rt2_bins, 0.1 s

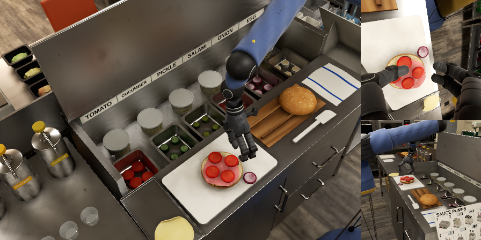R 636 170 240, -26 18 -95, -78 54 31, 51, tips 0 -38 165, 15 36 163, -15 36 163. Base. Camera 338 897 1369, 39 -51 -77, -84 -53 -7

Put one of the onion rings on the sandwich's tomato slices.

0 127 129 128 126 125 141 166 128 128 127 128 128 128 128 128 128 128 128 128
